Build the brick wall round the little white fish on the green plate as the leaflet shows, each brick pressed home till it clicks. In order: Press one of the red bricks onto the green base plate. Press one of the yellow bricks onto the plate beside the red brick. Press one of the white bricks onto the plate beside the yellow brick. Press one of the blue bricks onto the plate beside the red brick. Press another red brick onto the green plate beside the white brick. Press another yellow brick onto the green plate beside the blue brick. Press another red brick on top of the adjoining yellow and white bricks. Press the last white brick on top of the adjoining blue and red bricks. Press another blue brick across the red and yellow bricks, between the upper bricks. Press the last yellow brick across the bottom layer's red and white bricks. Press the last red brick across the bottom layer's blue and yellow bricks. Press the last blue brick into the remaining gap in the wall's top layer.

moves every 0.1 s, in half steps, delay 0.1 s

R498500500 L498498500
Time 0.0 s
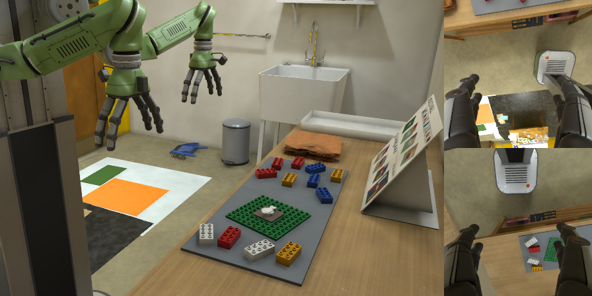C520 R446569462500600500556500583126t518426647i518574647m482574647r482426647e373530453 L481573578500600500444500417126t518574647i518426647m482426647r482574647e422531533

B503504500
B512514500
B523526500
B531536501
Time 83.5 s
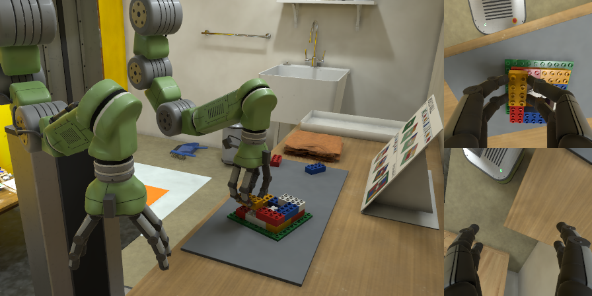C520 R455600393500600500600500502126t518426647i518574647m482574647r482426647e406561447 L515614476498600501566501575025t518520646i518479646m482479646r482520646e465578526

L502516500e498502502
L500514500e498504502
L498516502e496504504
L496522504
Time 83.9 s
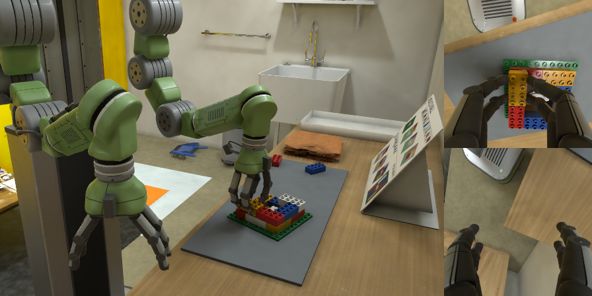C520 R455600393500600500600500502126t518426647i518574647m482574647r482426647e406561447 L516618475498600501566501575025t518520646i518479646m482479646r482520646e465578526

L494530506
L492536508500500502500
L492534508
hold
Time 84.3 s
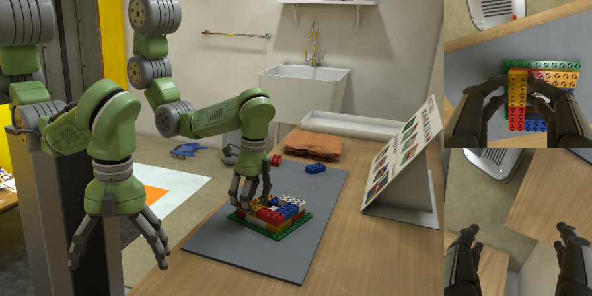C520 R455600393500600500600500502126t518426647i518574647m482574647r482426647e406561447 L516619475499600500566501575025t518520645i518479646m482479646r482520646e464579527

hold
L494522506t500480492i500530487m500529487r500471487
L496514504t500493498i500511497m500511497r500489497
L496506504t500501500i500500501m500500501r500500501
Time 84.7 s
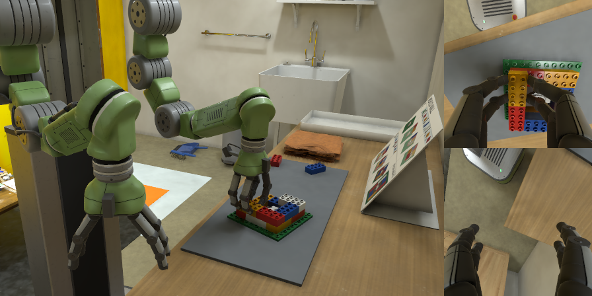C520 R455600393500600500600500502126t518426647i518574647m482574647r482426647e406561447 L516619475499600500566501575025t518520645i518479646m482479646r482520646e464579527

L498498502t500501500i500499500m500499500r500501500
L498488502t500501500i500499500m500499500r500501500
L498474506500502500500t500502499i500499499m500499499r500501499
L504462520500508500500t500505500i500495500m500495500r500506500
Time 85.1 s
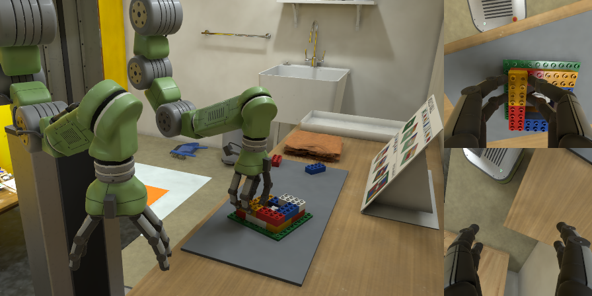C520 R456600393500600500600500502126t518426647i518574647m482574647r482426647e406561447 L516617475498600500566501575030t518523646i518476647m482476646r482522646e465578527

L510460542500516500500t500507501i500493500m500493500r500508500
L521470570500526500500t500506501
L529484592500534500500r500504500
L535496602500536500500
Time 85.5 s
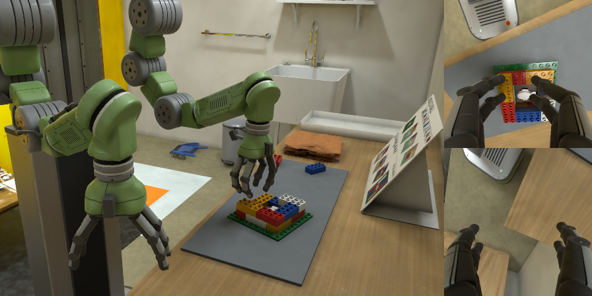C520 R455600393500600500600500502126t518426647i518574647m482574647r482426647e406561447 L519611485498600500576502565043t518529646i518470646m482470646r482529646e464573530

L535500606500536498500i500499500
L535500604500536498500t500501500
L533498604500538498500
L533500604502538498500
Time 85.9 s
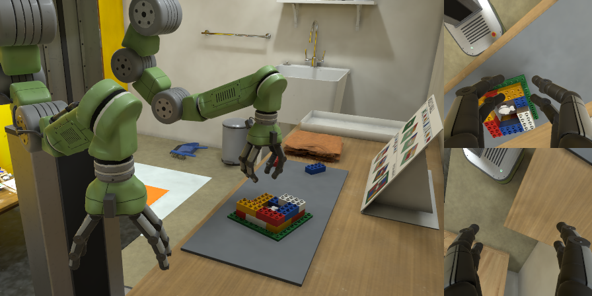C520 R455600393500600500600500502126t518426647i518574647m482574647r482426647e406561447 L526610507498600499590502543045t518531646i518469646m482469646r482530646e460571536

L533500604502536498500
L535500604502536500500
L535500604500536500500
L535500604500538498500
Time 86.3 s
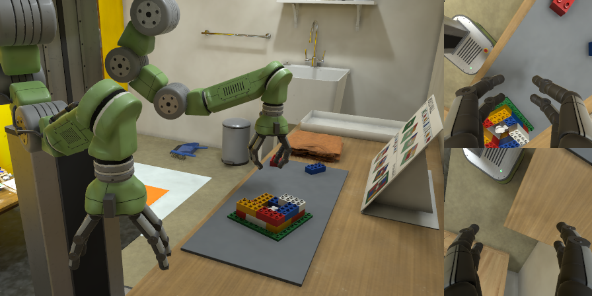C520 R455600393500600500600500502126t518426647i518574647m482574647r482426647e406561447 L534610528498600500598502518046t518531646i518469646m482469646r482530646e461568539

L533500604502538498500
L535500604502538498500
L533506602502536498500
L529514590502532498500
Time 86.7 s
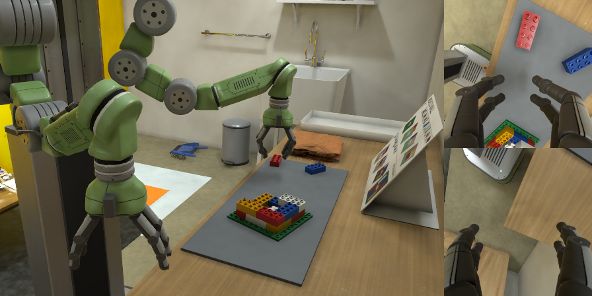C520 R455600393500600500600500502126t518426647i518574647m482574647r482426647e406561447 L542611552499600500599501488046t518531646i518469646m482469646r482530646e468565544

L523522574502528498500
L517528548500522498500
L508528526500514498500
L500518508502508498500
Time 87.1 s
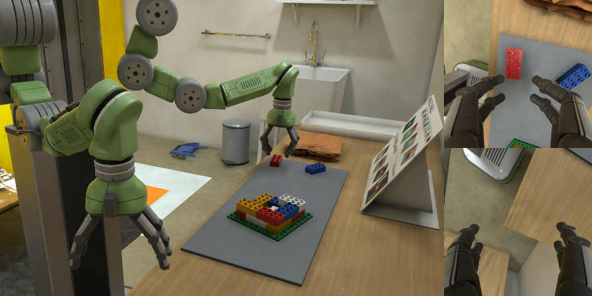C520 R456600393500600500600500502126t518426647i518574647m482574647r482426647e406561447 L546616562499600499596501473046t518531646i518469646m482469646r482530646e471565546

L498504502
Le498472500
hold
Le500476500
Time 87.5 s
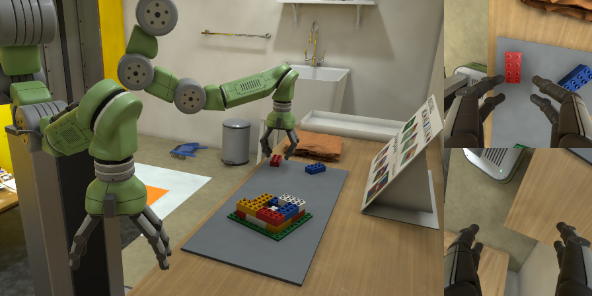C520 R455600393500600500600500502126t518426647i518574647m482574647r482426647e406561447 L546617563500600500596500470046t518531646i518469646m482469646r482530646e471566546

hold
L498500500
L498500502
L498504516
L496510534
L496522540498502500500
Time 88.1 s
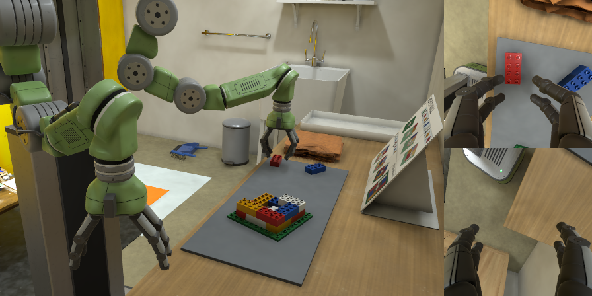C520 R455600393500600500600500502126t518426647i518574647m482574647r482426647e406561447 L546618564500600500596500471046t518531646i518469646m482469646r482530646e471566547

L498530536
L498530522
L498522508
hold
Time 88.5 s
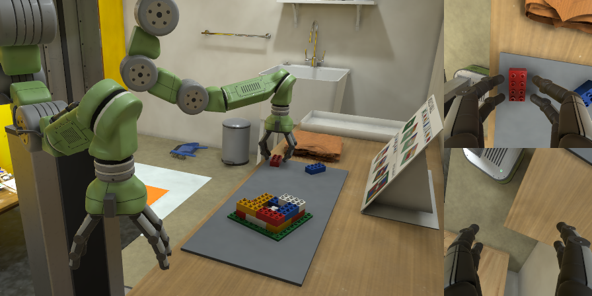C520 R456600393500600500600500502126t518426647i518574647m482574647r482426647e406561447 L546623571500600499595500470046t518531646i518469646m482469646r482530646e472567549

hold
hold
L498500500
Lt500498500i500503500m500502500r500498500
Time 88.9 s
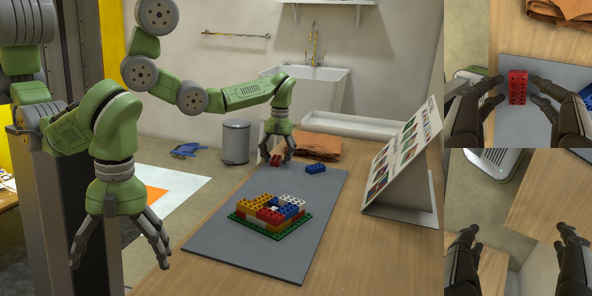C520 R455600393500600500600500502126t518426647i518574647m482574647r482426647e406561447 L546625571500600499595500470046t518531646i518469646m482469646r482530646e472568549

Lt500496500i500505500m500504500r500496500
L498498500t500496500m500504500
Lt500496500i500505500m500504500r500496500
Lt500496500i500505500m500504500r500496500
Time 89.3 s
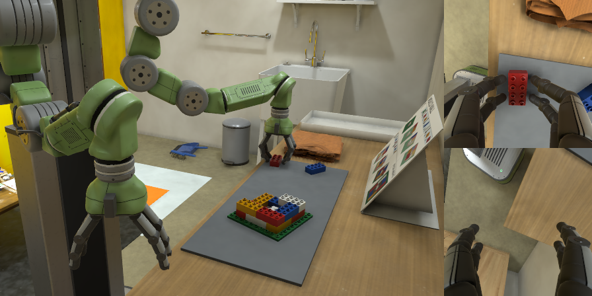C520 R456600393500600500600500502126t518426647i518574647m482574647r482426647e406561447 L546625571500600499595500470037t518527646i518474646m482473646r482527646e472568549

Lt500496500i500505500m500504500r500496500
Lt500496500i500505500m500504500r500496500
Lt500496500i500505500m500504500r500496500
Lt500501500i500499500m500504500r500496500
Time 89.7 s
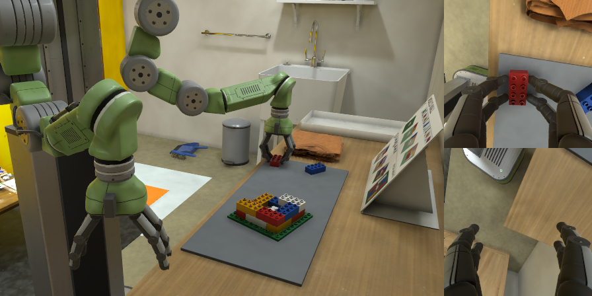C520 R455600393500600500600500502126t518426647i518574647m482574647r482426647e406561447 L546625571500600500595500470029t518523646i518478647m482477646r482523646e472568549

Lt500495498i500509497m500508498r500493498
Lt500484494i500524490m500522491r500479491
Lt500475489i500536482m500534483r500466483
Lt500473488i500537480m500536481r500464481
Lt500474488i500536481m500535482r500465482
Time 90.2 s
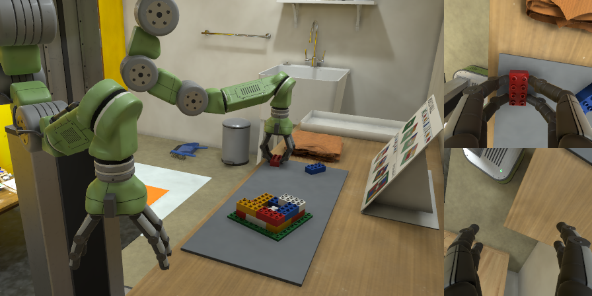C520 R456600393500600500600500502126t518426647i518574647m482574647r482426647e406561447 L546625571500600499595500470026t518522646i518480646m482479646r482521646e472568549

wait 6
L498496500
L498484500
L498470498500498500500
L496452486500490500500
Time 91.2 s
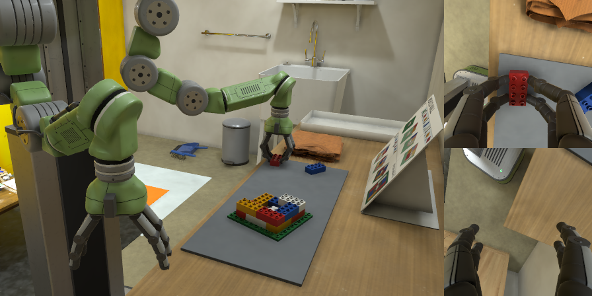C520 R456600393500600500600500502126t518426647i518574647m482574647r482426647e406561447 L546624571500600499595500470025t518521646i518480646m482479646r482521645e472568549

L492442470500480500500
L487444440500468500500
L483458412500460502500
L481472396500458502500
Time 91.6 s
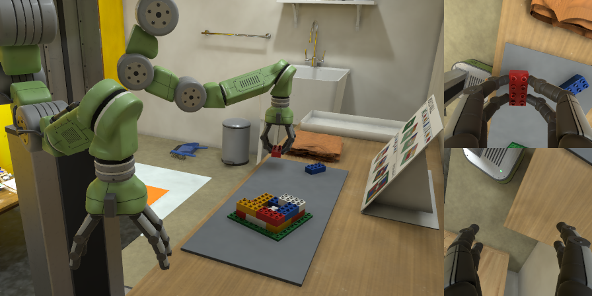C520 R456600393500600500600500502126t518426647i518574647m482574647r482426647e406561447 L544613565501600500599499483025t518521646i518480646m482479646r482521645e470565547

L479482392500458500500
L479492392500456500500
L479496394498456500500
L479498394498458502500
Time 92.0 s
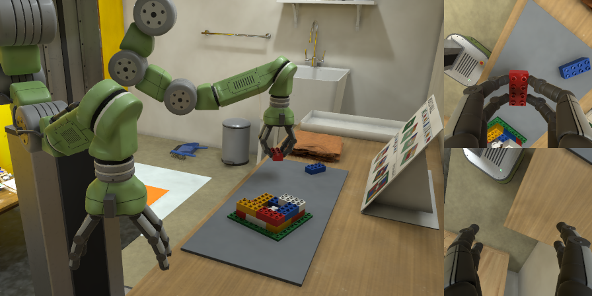C520 R455600393500600500600500502126t518426647i518574647m482574647r482426647e406561447 L541609543501600501599499513025t518521646i518480646m482479646r482521645e466566542

L479498392498458502500
L479500392498458500500
L481500392498456500500
L479500392498456500500
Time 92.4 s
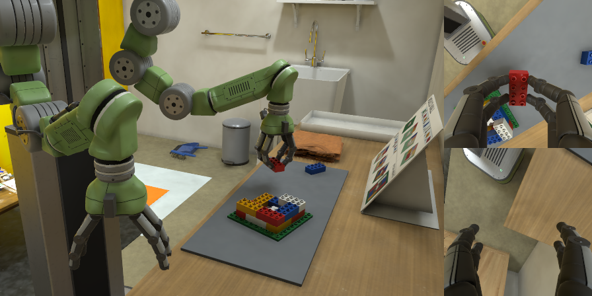C520 R455600393500600500600500502126t518426647i518574647m482574647r482426647e406561447 L537609521500600501590499543025t518521646i518480646m482479646r482521645e465569538

L481498396498458500500
L483502412498464500500
L487506430498472500500
L491512456498480500500
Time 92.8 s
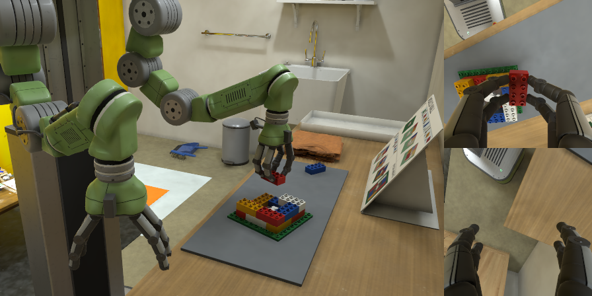C520 R455600393500600500600500502126t518426647i518574647m482574647r482426647e406561447 L533609500500600501574499567025t518521646i518480646m482479646r482520645e468571532

L494512478498488500500
L496508492
hold
hold
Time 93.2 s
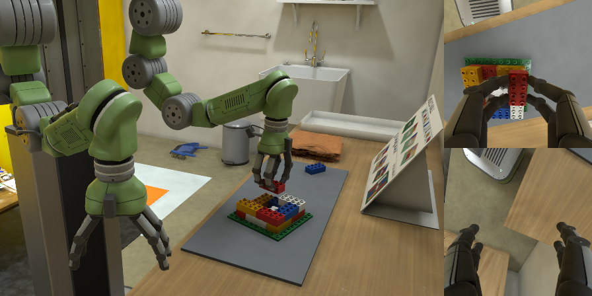C520 R455600393500600500600500502126t518426647i518574647m482574647r482426647e406561447 L531612493500600500567500574025t518521646i518480646m482479646r482520645e469574530

hold
L498510502500498500500
L498520502500496500500
L500524500
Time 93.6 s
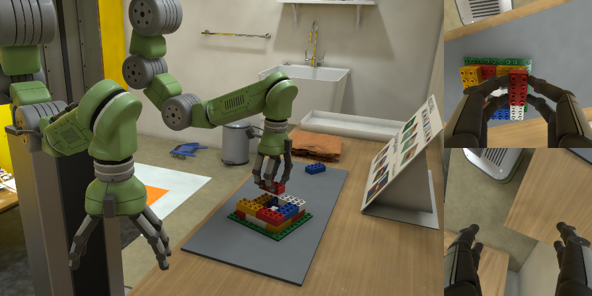C520 R455600393500600500600500502126t518426647i518574647m482574647r482426647e406561447 L531613493500600500566500575025t518521646i518480646m482479646r482520645e469574530

L502520500e500506502
L500516500e498502502
L498514500e498504502
L496516502e494508502
